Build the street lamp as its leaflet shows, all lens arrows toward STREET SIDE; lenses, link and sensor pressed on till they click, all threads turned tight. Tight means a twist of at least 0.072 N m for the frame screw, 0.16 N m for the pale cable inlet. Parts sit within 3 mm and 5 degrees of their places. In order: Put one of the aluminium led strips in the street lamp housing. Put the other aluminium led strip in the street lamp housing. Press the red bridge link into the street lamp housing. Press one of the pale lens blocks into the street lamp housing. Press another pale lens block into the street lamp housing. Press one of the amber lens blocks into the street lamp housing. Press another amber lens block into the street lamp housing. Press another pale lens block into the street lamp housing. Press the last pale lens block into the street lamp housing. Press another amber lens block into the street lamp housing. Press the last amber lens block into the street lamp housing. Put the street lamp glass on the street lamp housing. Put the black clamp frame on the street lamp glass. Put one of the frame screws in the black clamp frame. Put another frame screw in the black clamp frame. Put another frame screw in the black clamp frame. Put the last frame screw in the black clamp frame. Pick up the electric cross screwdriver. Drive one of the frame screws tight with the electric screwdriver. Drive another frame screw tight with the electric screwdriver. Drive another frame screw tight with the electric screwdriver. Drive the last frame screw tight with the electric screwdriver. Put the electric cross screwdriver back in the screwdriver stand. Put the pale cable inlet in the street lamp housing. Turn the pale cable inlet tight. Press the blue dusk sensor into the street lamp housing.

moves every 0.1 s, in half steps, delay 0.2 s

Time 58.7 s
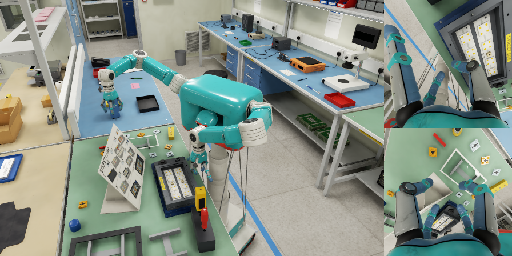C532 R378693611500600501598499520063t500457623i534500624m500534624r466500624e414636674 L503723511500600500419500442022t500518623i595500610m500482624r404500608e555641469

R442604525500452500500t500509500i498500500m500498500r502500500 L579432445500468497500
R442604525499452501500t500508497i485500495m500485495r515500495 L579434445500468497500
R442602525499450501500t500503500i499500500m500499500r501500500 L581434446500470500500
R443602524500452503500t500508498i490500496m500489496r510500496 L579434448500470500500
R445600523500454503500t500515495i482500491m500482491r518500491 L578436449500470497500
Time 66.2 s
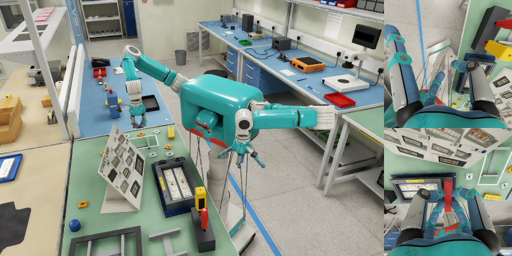C532 R429687560500600501549499587017t500485622i516500622m500516622r484500622e411617627 L545689482500600500462500407022t500518623i595500610m500482624r404500608e618634481

R590546435500498500500
R577572445
R563592454
R553602460
R551604465499498499500
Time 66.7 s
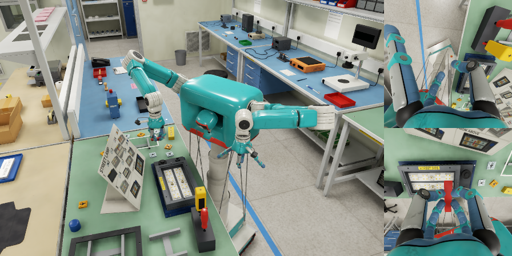C532 R453697541500600501548499588017t500485622i516500622m500516622r484500622e421617600 L545689482500600500462500407022t500518623i595500610m500482624r404500608e618634481

R550606466e537554421
R550606466499498501500e544560423
R547602466499498501500i484499491r515499492e542568430
R543600470e540572440
R528584480
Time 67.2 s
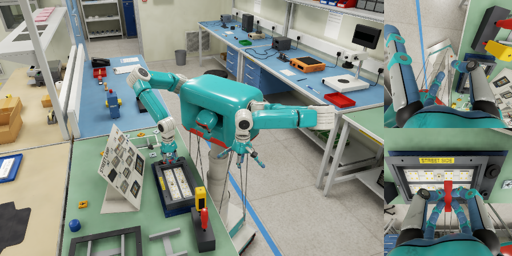C532 R467726531500600501547499588017t500485622i516500622m500516622r484500622e430632577 L545689482500600500462500407022t500518623i595500610m500482624r404500608e618634481

R515564492
R504532499
hold
R500498503
hold
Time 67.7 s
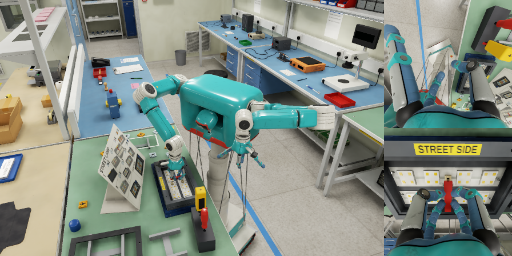C532 R473746526500600501547499588017t500485622i516500622m500516622r484500622e437646567 L545689482500600500462500407022t500518623i595500610m500482624r404500608e618633481

R501500501
R501510501500498500500
R504522502
R504524502
R503520500
